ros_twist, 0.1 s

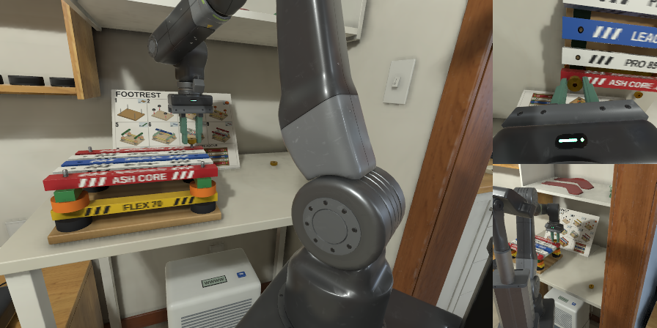R 514 -130 145, 0 0 -100, 41 91 0, 29. Base. Camera 12 324 286, 54 -79 -30, -82 -58 4

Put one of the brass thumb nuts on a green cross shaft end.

twist: {linear: {x: 0.001, y: 0.000, z: -0.006}, angular: {x: 0.00, y: 0.00, z: 0.00}}
gripper: {position: 0.001}
cmd_vel: {linear: {x: 0.000, y: 0.000}, angular: {z: 0.00}}
